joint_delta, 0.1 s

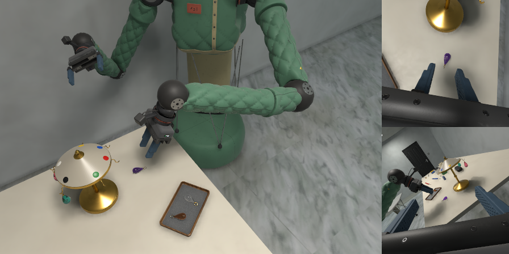R joints -4 30 24 140 -120 53 10, 611 -388 200, 91 41 -7, 37 -87 -32, 110. L joints 65 18 -59 92 -116 82 8, 859 -111 106, 25 -43 -87, -82 -57 5, 40. Torso joints 569. Camera 1415 132 789, -69 -12 -71, -14 99 -4

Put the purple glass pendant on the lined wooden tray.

R500500500501500500500500 L513465469458481514501500
